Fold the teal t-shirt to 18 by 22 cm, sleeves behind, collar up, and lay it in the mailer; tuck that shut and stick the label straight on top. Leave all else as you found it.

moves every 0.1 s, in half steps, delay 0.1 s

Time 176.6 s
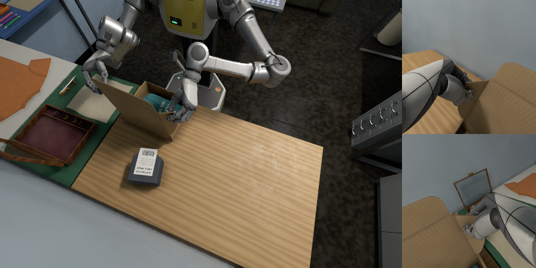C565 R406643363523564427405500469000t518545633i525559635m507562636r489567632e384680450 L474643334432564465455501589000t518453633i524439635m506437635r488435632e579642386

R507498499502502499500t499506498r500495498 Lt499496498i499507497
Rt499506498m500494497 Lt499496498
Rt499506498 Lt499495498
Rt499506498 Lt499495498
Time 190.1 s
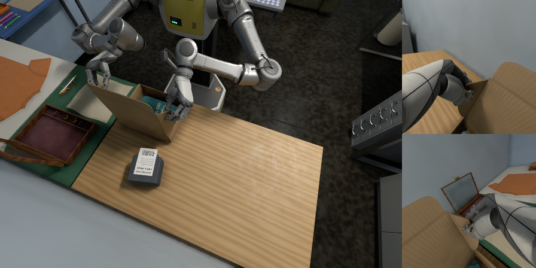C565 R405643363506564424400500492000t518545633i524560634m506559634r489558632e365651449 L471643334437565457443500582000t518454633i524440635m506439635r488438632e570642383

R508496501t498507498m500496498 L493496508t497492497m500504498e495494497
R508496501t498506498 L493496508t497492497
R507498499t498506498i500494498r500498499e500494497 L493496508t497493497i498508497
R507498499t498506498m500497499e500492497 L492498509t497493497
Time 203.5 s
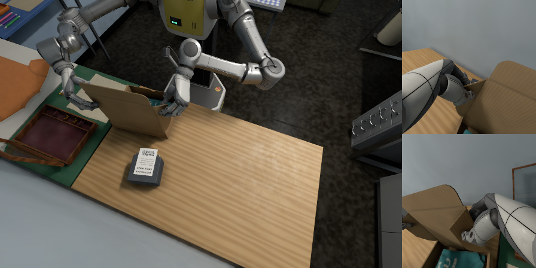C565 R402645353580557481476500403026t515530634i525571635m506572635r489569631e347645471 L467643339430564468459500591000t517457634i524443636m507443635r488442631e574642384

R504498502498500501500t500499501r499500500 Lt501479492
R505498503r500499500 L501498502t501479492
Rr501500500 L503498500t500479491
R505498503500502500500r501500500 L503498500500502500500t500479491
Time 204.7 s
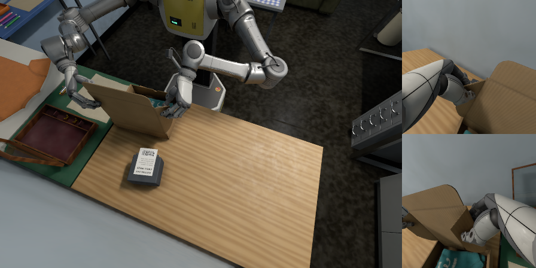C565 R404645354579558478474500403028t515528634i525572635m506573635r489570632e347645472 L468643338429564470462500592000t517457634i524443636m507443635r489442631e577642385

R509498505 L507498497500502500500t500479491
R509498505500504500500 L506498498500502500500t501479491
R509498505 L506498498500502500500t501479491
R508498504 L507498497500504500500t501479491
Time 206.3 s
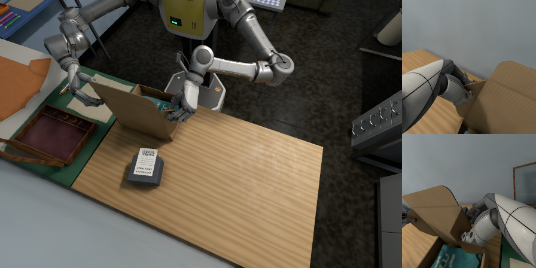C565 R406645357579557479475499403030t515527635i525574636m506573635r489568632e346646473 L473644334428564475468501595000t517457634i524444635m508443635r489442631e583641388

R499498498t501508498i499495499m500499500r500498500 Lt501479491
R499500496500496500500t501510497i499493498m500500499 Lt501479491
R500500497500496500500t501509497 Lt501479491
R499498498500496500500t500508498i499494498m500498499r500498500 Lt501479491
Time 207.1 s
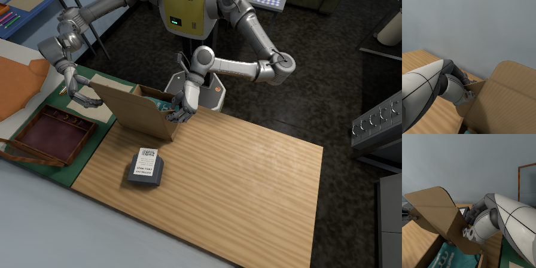C565 R405645355581557485481500402014t517538633i525568634m506569634r489566632e347645471 L473644334428564476469501595000t517457634i525443635m508443635r489442631e584640388

Rt500507498i499495499 Lt500479492i498511496
Rt500507498i499494499m500498500r500499500 Lt500479492m500507497
Rt500507498r500498500 Lt500479492r500502499
Rt500509497i499493498m500498499 Lt500479491
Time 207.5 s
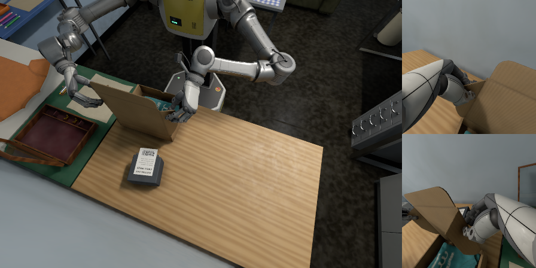C565 R405645356581557485481500402010t517541632i524566635m506567634r489565632e347645471 L473643334428564476469501595000t517457634i525443636m506443635r488442631e584640388

Rt500511496i499492497m500498499 Lt500479491
Rt500512496i499491497m500498499 L500498503501498502500t500479491m499508496
R501498502t500511496i499490497m500497499r500499500 L499498506501496502500t500479491
Rt500510496 L498498507501492502500t500479491
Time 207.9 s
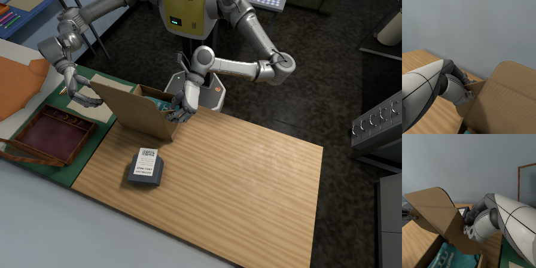C565 R405645356581557485481500402003t518545631i524565634m506565633r489564632e347645471 L473644334427564475468500595000t517457634i525443636m506443636r488442631e584640388

Rt500509496m500498500r500498500 L498498507501492502500t500479491m500507496
Rt500509497i499491497 L496498508500492500500t500479491
Rt500509497m500499500 L495496509500490500500t500479491r500501500
Rt500510497i499490497m500498500r500499500 L495496509500488500500t500480492
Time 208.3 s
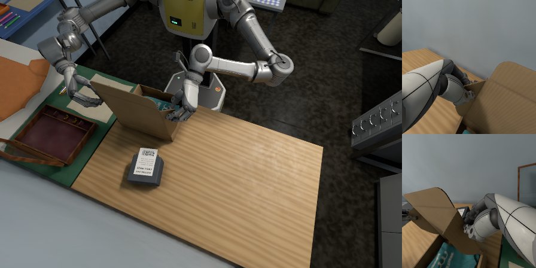C565 R405645355581557485481500402000t518547630i524563634m506562633r489562632e347645471 L473644335429564472463500593000t517457634i525443636m506443635r488442631e582641387

Rt500510496r500498500 L493498511500488500500t500480492
Rt500510496i499490497m500498500 L493498511500488500500t500480492r500502499
Rt500509497r500498500 L492498512500488500500t500480492
Rt499503499i500494498m500501501 L490498510500488500500t500480492
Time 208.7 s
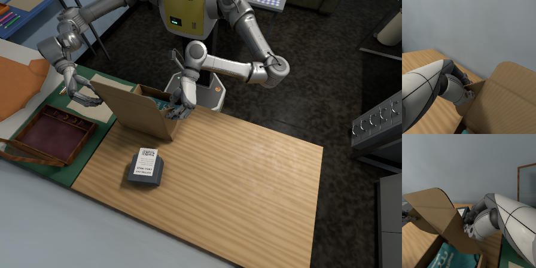C565 R405645356580557485481500402000t518547631i524562635m506560633r489560632e347645471 L473643336432564465454500589000t517457634i525443636m506443635r488442631e578642386

Rt499498501i500497499m500503501 L490498510500488500500t500480492i498512495
Rt499498501 L490498510500488500500t499480492
Rt499498501i500498500m500502501 L489498512501488502500t499480492
Rt499498501i500499500 L488498510500490500500t499480492e468498489
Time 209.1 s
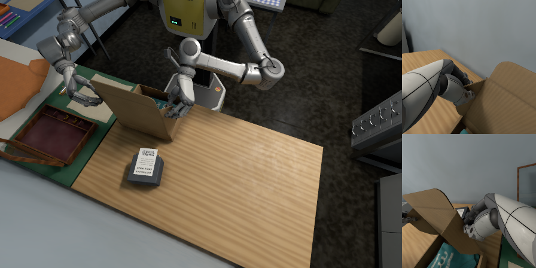C565 R404645356580557484481500402000t518545632i525561634m506562634r489559632e347644471 L472643337435564458446500584000t517456634i526443636m506442635r488442631e573643384

Rt499497501m500501501 L486498508500490500500t499480492e468496489
Rt499497501i500501500 L489498509500490500500t499481492i496514494
Rm500501500 L488500510500490500500t499481492
Rt499498500 L486500508502492499500t499481492
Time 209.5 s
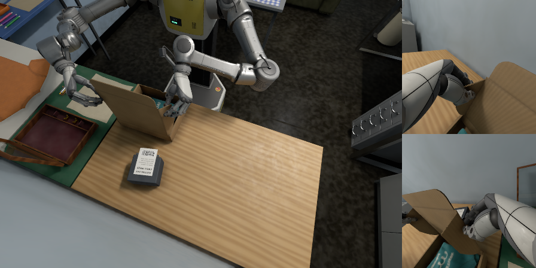C565 R404645356580557484481500402005t517541633i525561635m506563635r489559632e347644471 L471643338440564452438500578000t517456634i525442636m506442635r488442631e566643382

Ri500501500 L488500507502492499500t499481492
L491498508500492500500t499481492
Rt500504500i500498500m500499500 L492498506501494502500t499481492
Rt500505499 L491498505501496502500t499481492
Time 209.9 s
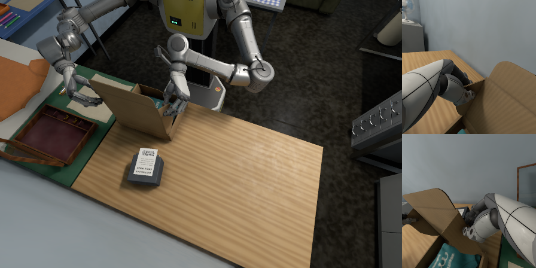C565 R404645356580557484481500402007t517540633i525562635m506564635r489559632e347644471 L469643339443564449433500574000t517456634i525442636m506442635r488442631e562643381

Rt500505499 Lt499481492i497515494
Rt500504499i499497499 Lt499481492r501500500
R508500501t500503499 L495498504500502500500t499481492
Rt500503499 Lt499482493
Rt500502500i500498499 Lt499491497i499507498m500504499
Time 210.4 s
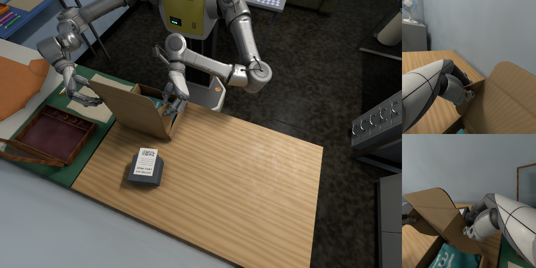C565 R404645356580557484481500402005t517541633i525562635m506563635r489559632e347644471 L469643339444564447431499573000t518456634i525441636m506442635r489442631e560643380

Rt500501500i500499499 L494500505t500500499i501500500m500500501r499500500
Rm500501500 L491500505t500501500i500499500m500499500
Rt499500500i500499500 L489498506t500499500i499502499m500501499
Rt499501500i500498500 L489498506t500500501i499503499
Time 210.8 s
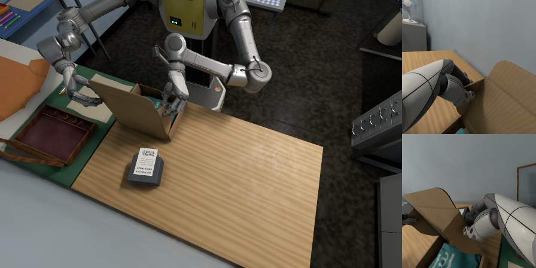C565 R404645356580557484481500402006t517541633i525563635m506563635r489559632e347644471 L468643339444564448431500573001t517456633i526438637m507440637r489442631e560643380

Rt500503499i499496499m500499500 L488498504t500501500i499503499m500502499r500499500
Rt500504499 L488500504t499505499i499501498m500498498r500496500
Rt500503499 L489500506t499508500i499497498m500495498r500493500
Rt500503499i500497499 L491498505i500499497m499495498r500494500
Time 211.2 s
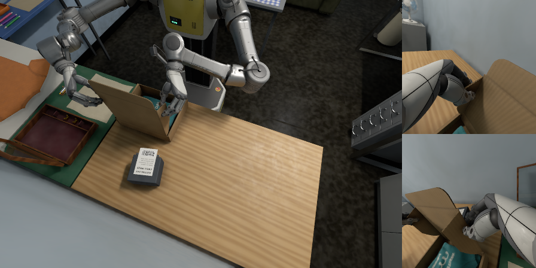C565 R404645356580557484481500402005t517541633i524562635m506563635r489559632e347644471 L467643340444564448431499573008t517459633i525433637m507436636r488439631e558644380

Rt499502500i500498499 L493498503i500502497r500496500
Rt499501500 L494498502i500506497
Rt499502500 L495498504i500508497m500502499
Rt499501500m500501500 Li500509498m500503499
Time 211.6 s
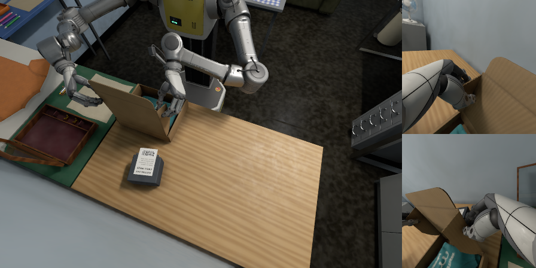C565 R404645356581557484481500402006t517541633i525562635m506563635r489559632e347644471 L466643340444564448431499573018t516464634i525428635m506431635r488434631e557644380

Rt499501500 Li500510498m501503500
Rt499501500i500499500 Li499511498m501504500
Rt499501500 Li499512498
Rt499502500i500498500 Li499512498m500503500
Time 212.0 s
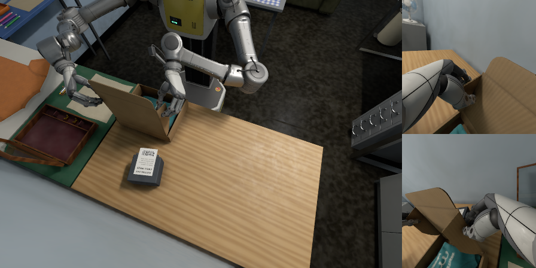C565 R404645356580557484481500402006t517541634i525562635m506564635r489559632e347644471 L466643340444564448431499573017t516464634i525429635m507433635r488434631e557644380

Rt499501499 Li499513497
Rt499500500i500499500 L495498504m500502500
Rt499500500 Li498513496
Rt499502500i500499499 Li498513496
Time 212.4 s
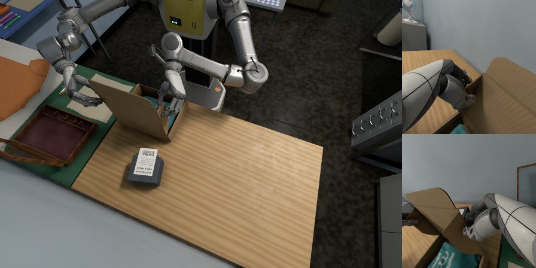C565 R404645356580557484481500402007t517540633i525562635m506564635r489559632e347644471 L466643340444564447431499572015t516464634i526432636m507435635r488434631e557644380

Rt499502499 L492498506i498514496m499500500
Rt499502499 L491498508m500499500
Rt499503499i500498500 L488498507i498514496
Rt500505499m500499500 L488498507i498515496m500499500
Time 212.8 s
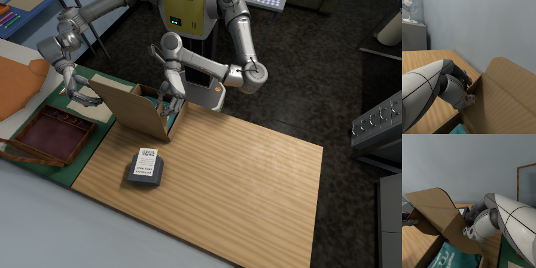C565 R404645356580557484481500402007t517540633i525562635m506564635r489559632e347644471 L465643340444564447431499572014t516464634i525432636m506435635r488434631e556644380

Rt500505499
Rt500504499i499498499 L492500506i498517494
Rt499504499 L494500502i498518494
Rt499504499 L497500500500504500500t500501500m500499500r500499500e504494499
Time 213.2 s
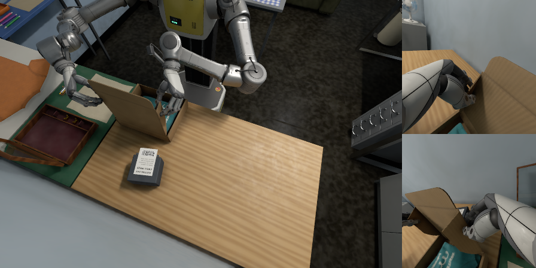C565 R404645356580557484481500402006t517541633i525562635m506563635r489559632e347644471 L464643341444564447431499572015t516464634i525431637m506434635r488434631e555644379

Rt499504499 L502498496i499517494
Rt499504499 L505498491500506500500t500501500m500499500r500499500
Rt499504499 L508498488i499514494
Rt499504499 L513498487500506500500t500501500i498511495m500499500r500498500
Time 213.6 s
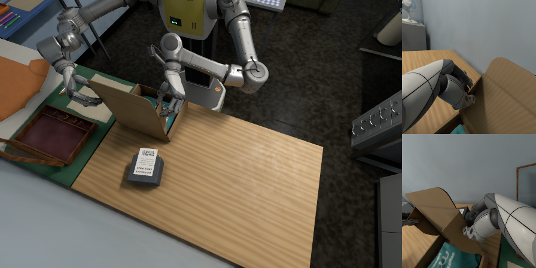C565 R404645356580557484481500402005t517541633i524562635m506563635r489559632e347645471 L465643339444564448432499573014t516465634i525436635m506434635r488433631e557643380

Rt499503499i500497499 L514498489499506498500i498508496
Rt499503499 L518498491497506500500t500502500i499504498m500498500
Rt499503500 L520498497498508501500t500503500i500498499m500497500r500497500
Rt499503500 L524498501500510500500t500501500i500497500m500499500r500499500
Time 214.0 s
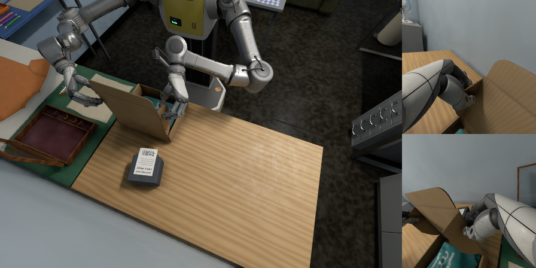C565 R404645356581557484481500402006t517541633i525563635m506563635r489559632e347645471 L469644336442564450435500576014t516467634i524442632m506432635r488431631e564643381

Rt499504499 L525498506500512500500t499504500i500492501m500496500r500496500
Rt500506498i499496499m500499500r500499500 L523500510500514500500t500502500i500492502m500498500r500499500e544496513
Rt500503499i500498500 L522500511498518501500t499504500i501489503m500496500r500496500e549492517
Rt499500500 L522498511498522504500t500501500i501493502m500499500r500499500
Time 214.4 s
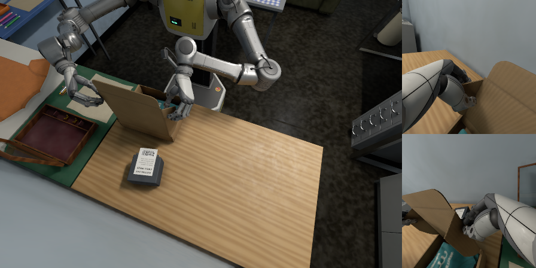C565 R405645355581557485481500402000t518544633i524560634m506562635r489558632e347645471 L473644337437564456443500582023t515470634i524433633m506428635r488428631e574642384

Rt499497501i500502501m500501500r500506500 L520500509498524504500t500503500i501494501m500497500r500497500
Rt498492502i500504501m500502501 L519500508498524504500t500501500i500498501m500499500r500499500
Rt498491502 L515500503498524504500t500502500i500498500m500498500r500498500
Rt499492502 L510500500i500499500
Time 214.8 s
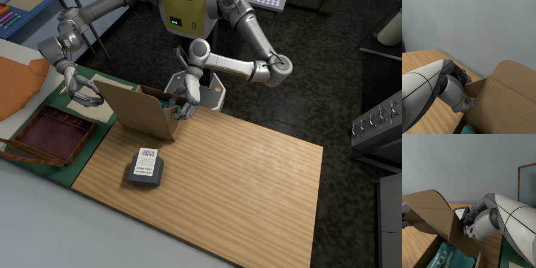C565 R405645355581557484481500402007t517540634i525562635m506563635r489563632e347645471 L477644339429562467458500591030t515473634i525426635m506426635r488425631e586642390

Rt499495501 L504500499500504500500
hold
L500498503
Rt500500501
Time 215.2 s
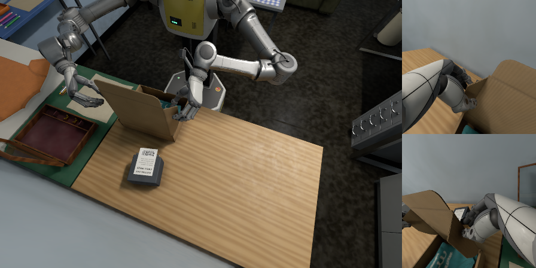C565 R405645355581557484481500402013t516534635i525564636m506564636r489564632e347645471 L477644339427562470462500592032t515473634i525425635m507425635r488424631e587642390

Rt500501500 L501498502
L501498502
Rt500502499 L505498503500502500500
L512498506498506501500
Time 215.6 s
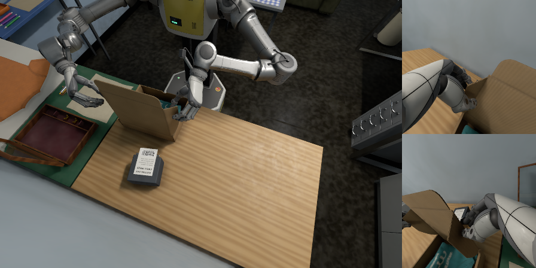C565 R405645355581557484481500402012t516535635i525564636m506564636r489564632e347645471 L478644339427562470462500593032t515473634i525425635m507425635r488424631e588642391

Rt500502499 L521500507498510501500
L527500504497512500500
Rt500501500 L524500498498516501500
Rt500501500 L521500494500522503500
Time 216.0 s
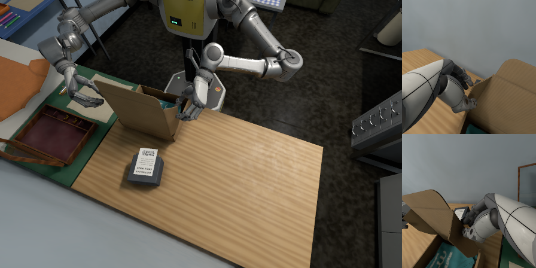C565 R405645355581557484481500402010t516537634i525564636m506564636r489564632e347645471 L482644340425561475469501595032t515473634i525425635m507425635r488424631e594641394

L517500489500524503500
L514500489498524504500
L511502488497524503500
L508500488498524501500
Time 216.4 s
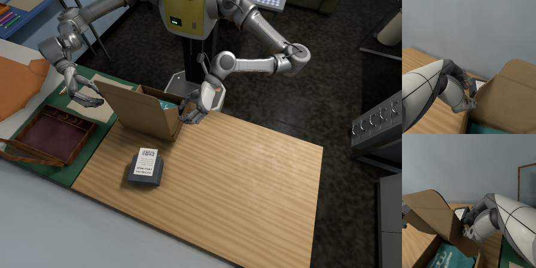C565 R405645355581557484481500402010t516538634i525564636m506564636r489564632e347645471 L485645338420559490489502599032t515473634i525425635m507425635r488424631e603638400

L506500488500522503500
L500500487500522503500e503478500
L496500485500524500500
L493498485500524500500
